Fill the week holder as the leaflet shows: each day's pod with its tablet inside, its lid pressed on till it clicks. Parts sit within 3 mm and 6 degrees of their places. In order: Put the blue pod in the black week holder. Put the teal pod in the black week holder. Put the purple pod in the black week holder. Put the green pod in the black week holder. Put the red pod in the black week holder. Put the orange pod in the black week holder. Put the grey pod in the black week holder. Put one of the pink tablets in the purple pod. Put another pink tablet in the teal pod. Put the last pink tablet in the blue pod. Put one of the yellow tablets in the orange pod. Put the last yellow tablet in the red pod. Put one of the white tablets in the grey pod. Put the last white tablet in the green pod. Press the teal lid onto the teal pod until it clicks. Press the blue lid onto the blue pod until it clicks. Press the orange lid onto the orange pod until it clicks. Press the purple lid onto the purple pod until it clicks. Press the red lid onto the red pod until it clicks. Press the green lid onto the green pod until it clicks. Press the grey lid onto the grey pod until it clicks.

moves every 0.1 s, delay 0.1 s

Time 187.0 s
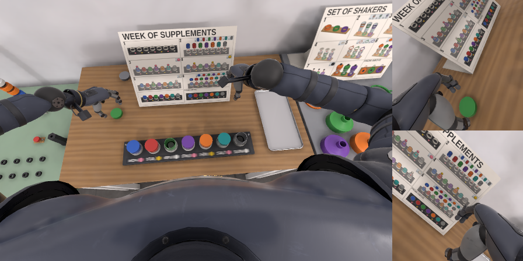C569 R535630344500600500482500598064t515507624i523586625m507586625r490540566l479539559e616583290 L411654335501600500446500416064t515493624i524414625m506414625r490460566l479461559e366564255 E494569

L499503500
hold
hold
L501510500t500496500i500504500m500504500
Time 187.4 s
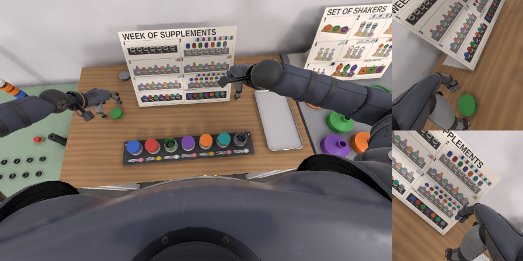C569 R535630344500600500482500598064t515507624i523586625m507586625r490540566l479539559e616583290 L410656336500600500447500415064t515493624i524414625m506414625r490460566l479461559e366566256 E494569

L501519500t500495500i500505500m500505500e504507508
L501519500t500495500i500505500m500505500e504506507
L500513500501500500500t500495500i500505500m500505500e503505504
L500507499t500496500i500505500m500505500
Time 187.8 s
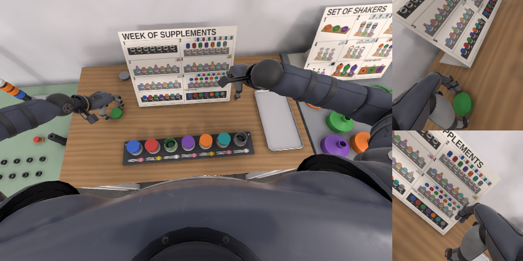C569 R535630344500600500481500598064t515507624i523586625m507586625r490540566l479539559e616583290 L410662336500600500447500415055t515488624i524419625m506419625r490460566l479461559e368568258 E494569

Lt500496500i500505500m500505500
Lt500496500i500505500m500505500
Lt500501500i500502500m500499500
Lt501487498i499505499m500505499r500500499l500500499
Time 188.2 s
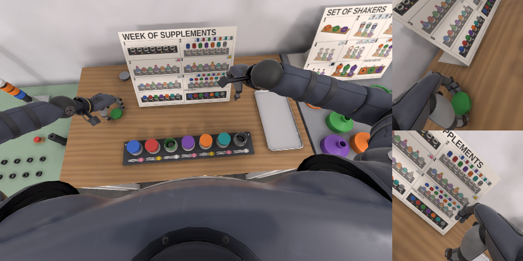C569 R535630344500600500482500598064t515507624i523586625m507586625r490540566l479539559e616583290 L410664336500600500447500415047t515486625i524425626m506424625r490460566l479461559e368569259 E494569

Lt502473495i498511498m500511497r500500497l500500498
L500499500t503463490i498517496m499517495l501500497
L501490499500501500500t503466490r500500497
L504479497500502500500t503465489i498520495m499519494r500500497l501499497
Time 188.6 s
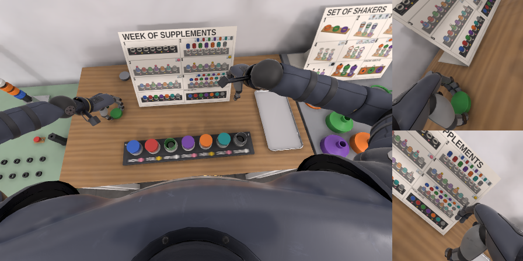C569 R535630344500600500482500598064t515507624i523586625m507586625r490540566l479539559e616583290 L410664336500600500447500415043t515483624i524425625m506424625r490460563l479461557e368569259 E494569

L513473492500503500500m500519494r500500497
L524472486500504500500r500500497l500500498
L533476481500504500500r500499497l500500498
L539480477500504500500
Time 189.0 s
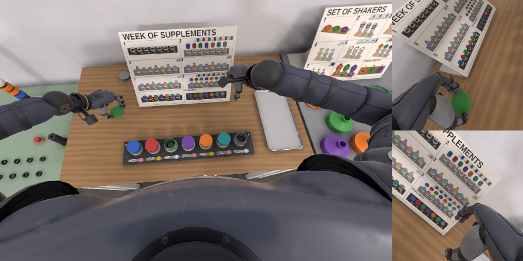C569 R535630344500600500481500598064t515507624i523586625m507586625r490540566l479539559e616583290 L418652331500600500443500418043t515483624i524425625m505425625r490460560l479460554e366565255 E494569

L542484475499504500500
L543487474499504500500r500499498l500499498
L544490473500504499500
L544492474500504499500
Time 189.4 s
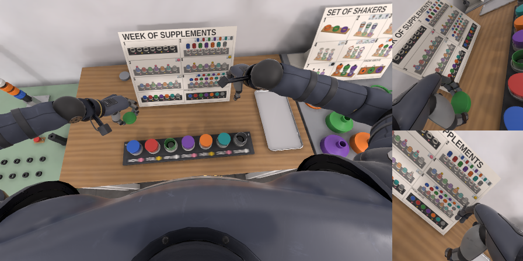C569 R535630344500600500482500598064t515507624i523586625m507586625r490540566l479539559e616583290 L436645320499600500438500422043t515483624i524425625m505425625r490459557l479459552e365565253 E494569

L545495474499505500500t502465489r500499499l500499499
L545496474500505500500e509517515
L544499473500504500500e512522516
L543501474500504500500
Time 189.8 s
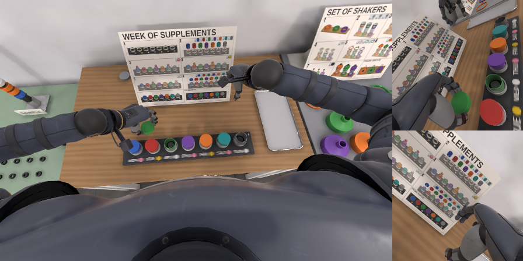C569 R535630344500600500482500598064t515507624i523586625m507586625r490540566l479539559e616583290 L456643308500600500433500426043t514483624i524425625m505424625r490458556l478458550e369572257 E494569

L540505476500504500500
L534508480500504500500
L522512486499504500500
L511515492499503500500
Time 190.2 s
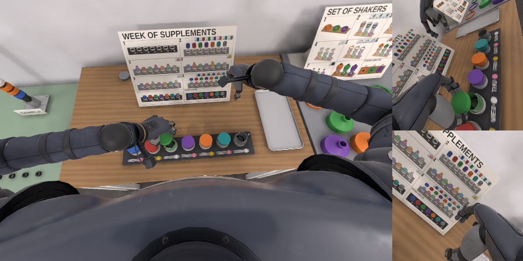C569 R535629344500600500482500598064t515507624i523586625m507586625r490540566l479539559e616583290 L472646299500600500429500430043t514483624i524425625m505424625r490458556l478458550e376585263 E494569

L504510497500502499500
L501503499
hold
L500500500
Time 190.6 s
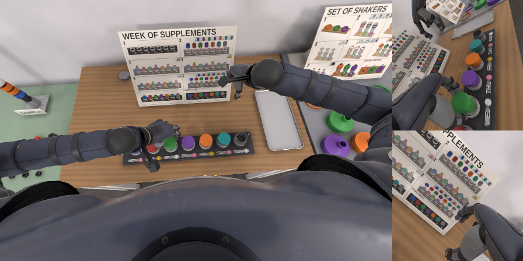C569 R535629344500600500482500598064t515507624i523586625m507586625r490540566l479539559e616583290 L474649297500600500427500432043t514483624i524425625m505424625r490458556l478458550e378588263 E494569

hold
L500504500
L501507500
L501509500
L500509500
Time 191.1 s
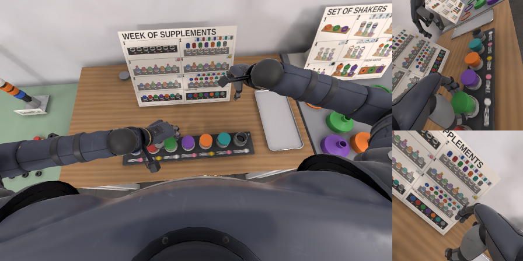C569 R535630344500600500482500598064t515507624i523586625m507586625r490540566l479539559e616583290 L474651297500600500427500432043t514483624i524425625m505424625r490458556l478458550e379588263 E494569

L500509500
L500508500
L500508500
L499509500
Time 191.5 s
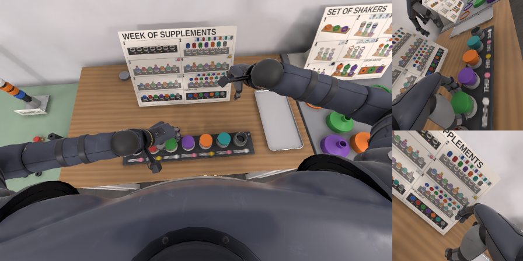C569 R535629344500600500482500598064t515507624i523586625m507586625r490540566l479539559e616583290 L475654298501600500427501432043t514483624i524426625m505425625r490458556l478458550e379590262 E494569

hold
hold
L499506500t502481496i499509498m500509498
L498504500t500499500i500500501m500500501
L498503500t500501500i500498500m500498500
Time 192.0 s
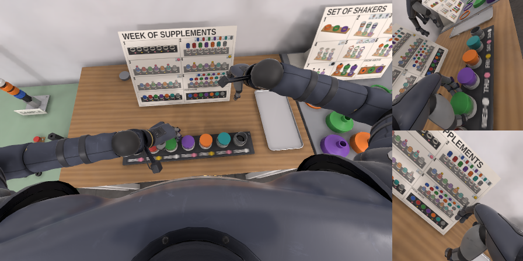C569 R535630344500600500482500598064t515507624i523586625m507586625r490540566l479539559e616583291 L475655298501600500427501432044t514485624i524427625m505426624r490458556l478458550e379590263 E494569

L498502499t500502500i500497500m500497500
L499499499t500503500i500497500m500497500
L499496500t501507500i500493500m500492500r500501502l500501501
L498487500500498500500t501507500i500491500m500491500r500503503l501502505
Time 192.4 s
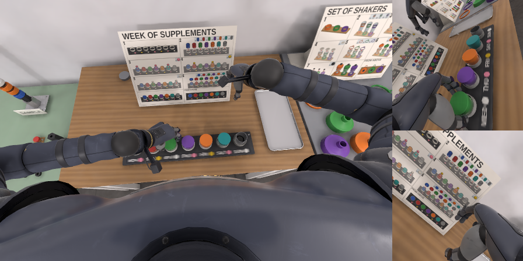C569 R535629344500600500481500598064t515507624i523586625m507586625r490540566l479539559e616583290 L474654297500600500427500432051t514488624i524422625m505422625r490458556l478458550e379590262 E494569

L494479501500497500500t501504500m501494500r500501506l500501504e494488501
L480480504500497501500r500500504l501502504e485478495
L465485506500496500500r500500503l500501504e477469484
L455489509500495500500r500500502l500501504
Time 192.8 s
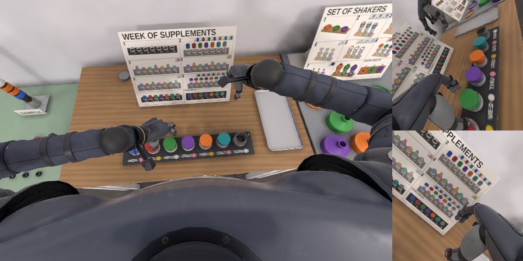C569 R535630344500600500482500598064t515507624i523586625m507586625r490540566l479539559e615583290 L468647299500600500430500429064t515493624i524414625m506414625r490460562l479461556e375585261 E494569

L450491512500495500500t500499500r500500502l500500503
L449493516500496500500r500500502
L450495520500496500500r500500502
L451497524500495500500r500500502
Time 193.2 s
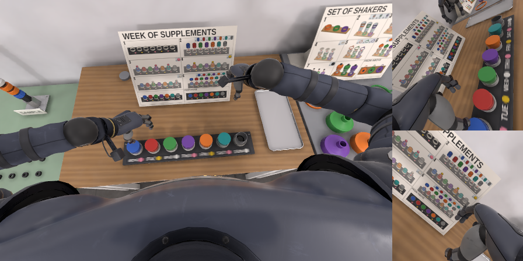C569 R535629344500600500481500598064t515507624i523586625m507586625r490540566l479539559e616583290 L446643305500600500435500424064t515493624i524414625m506414625r491460564l478461559e366568250 E494569

L453498527500495500500
L456499531500495500500
L459499535500495500500
L463500539500496500500
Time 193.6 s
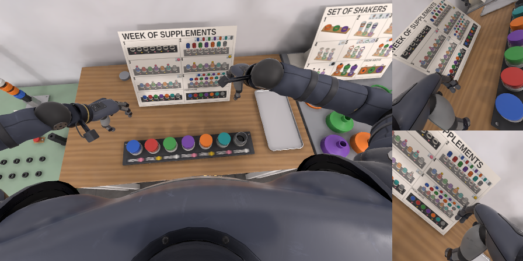C569 R535629344500600500482500598064t515507624i523586625m507586625r490540566l479539559e616583290 L426642318500600500441500419064t515493624i524414625m506414625r491460566l478461559e363559245 E494569

L468501543500496500500
L474503547500495501500e506506526
L479504549500495501500
L484504551500495500500
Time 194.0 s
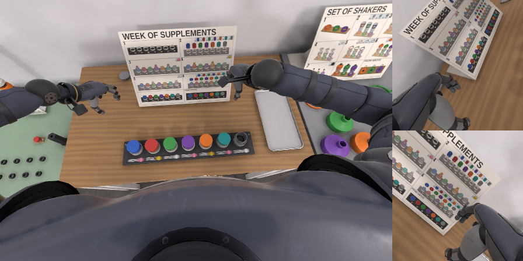C569 R535630344500600500482500598064t515507624i523586625m507586625r490540566l479539559e616583290 L412643337500600500447500415064t515493624i524414625m506414625r491460566l478461559e364561252 E494569

L489505552501495500500
L494506553501496501500
L498507553500495501500
L501509553500495500500e527512542
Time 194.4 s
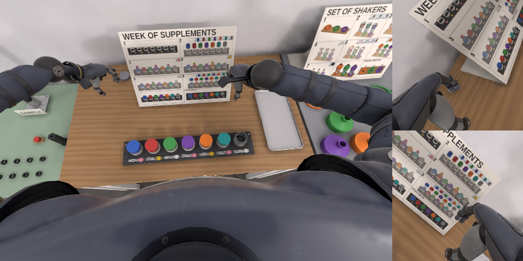C569 R535630344500600500482500598064t515507624i523586625m507586625r490540566l479539559e616583290 L408646361500600500453500412064t515493624i524414625m506414625r491460566l478461559e371567268 E494569

L504511552501495500500
L506512547501495501500
L507515539500496501500
L505517526501496501500
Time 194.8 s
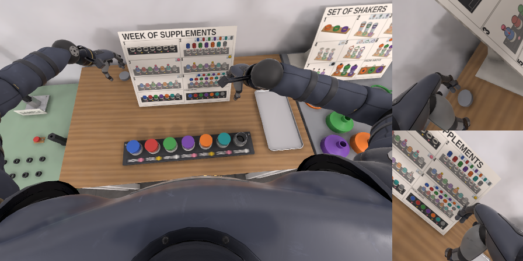C569 R535630344500600500482500598064t515507624i523586625m507586625r490540566l479539559e616583290 L409651382501600499459500409064t515493624i524414625m506414625r491460566l478461559e385573286 E494569

L503517513501497501500
L501511505
hold
hold
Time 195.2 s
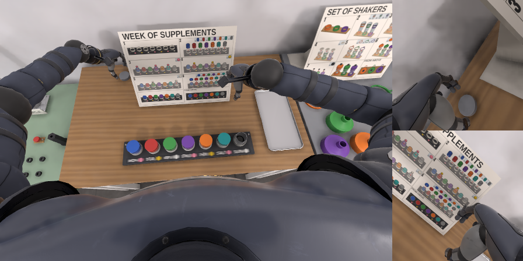C569 R535630344500600500482500598064t515507624i523586625m507586625r490540566l479539559e616583290 L411656388500600500462500407064t515493624i524414625m506414625r491460566l478461559e395578293 E494569

hold
L501510499t500494500i500505500m500504500
L501519499i500506500m500505500
L501520500t500494500i500505500
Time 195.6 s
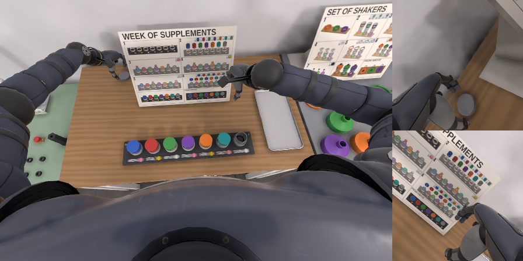C569 R535630344500600500481500598064t515507624i523586625m507586625r490540566l479539559e616583290 L411659388500600500462500407058t515490624i524417625m506416625r491460566l478461559e395579294 E494569

L500514501t500495500i500505500m500505500
L500508500i500505500
Lt500496500i500505500m500504500
Lt500501500i499500500m500504500
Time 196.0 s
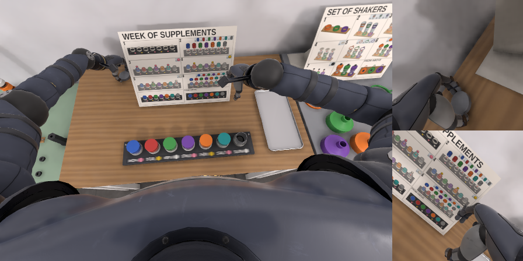C569 R535630344500600500482500598064t515507624i523586625m507586625r490540566l479539559e616583290 L411664388500600500463500407048t515485624i524423625m506422625r491460566l478461559e400583295 E494569

Lm500504500
Lt501487499i499506499m500504499r500500499l500500499
Lt502473495i499513498m500509498r500500497l501500497
L500498499t503463489i499518496m499515495
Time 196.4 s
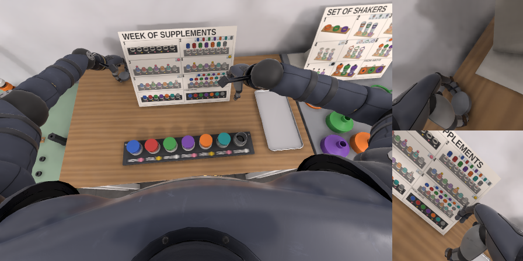C569 R535630344500600500482500598064t515507624i523586625m507586625r490540566l479539559e616583290 L411664388500600500463500407046t515484624i523424625m506424625r491460565l478461559e400583295 E494569

L500490496r500500497l501499497
L499482491t503465490i498520496m500517495r500500497
L498479478l500500498e465479481
L499480465r499500497l500500498
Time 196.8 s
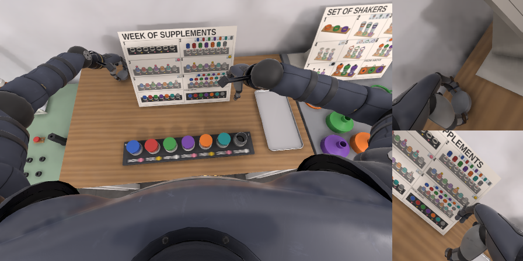C569 R535630344500600500481500598064t515507624i523586625m507586625r490540566l479539559e616583290 L411659385500600500462500407043t515482624i524424625m506424625r491460561l479460555e394580292 E494569

L500482455
L502483450t503464489r500499497l500499498
L505484449
L508485450499501500500
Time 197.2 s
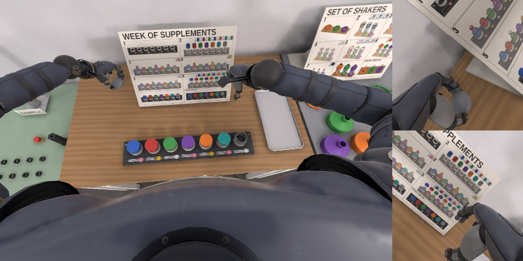C569 R535630344500600500481500598064t515507624i523586625m507586625r490540566l479539559e616583290 L411651365500600501463501407043t514483624i524424625m507424625r490459558l479460553e377570278 E494569

L514487451499502500500r499499499l500499499
L521488454499503499500
L529491460499504499500
L536494466499504500500r500499499l500499499
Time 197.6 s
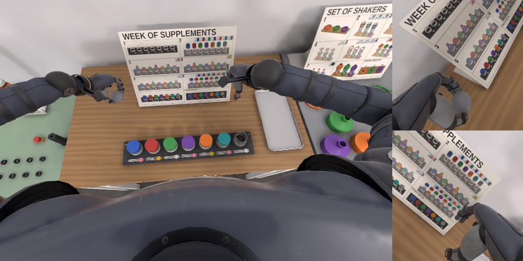C569 R535630344500600500481500598064t515507624i523586625m507586625r490540566l479539559e616583290 L418645344500600501460500409043t514483624i524425625m507424625r490458557l478459552e368565262 E494569

L542496472499505500500
L546498478500506500500
L547499482500507500500e508511514
L547500484499507500500e511513518
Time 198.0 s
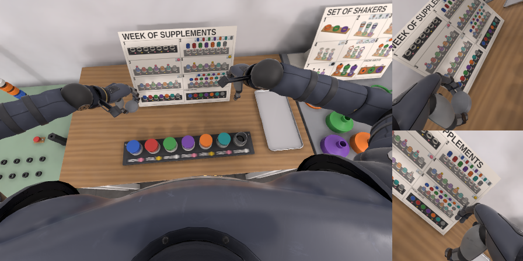C569 R535630344500600500482500598064t515507624i523586625m507586625r490540566l479539559e616583290 L437644332500600501452500412043t514483624i524425625m507424625r490458556l478458551e368568260 E494569

L548501486499506500500e514517520
L549501487500506500500e517519522
L549501487500507500500
L549502488500507499500
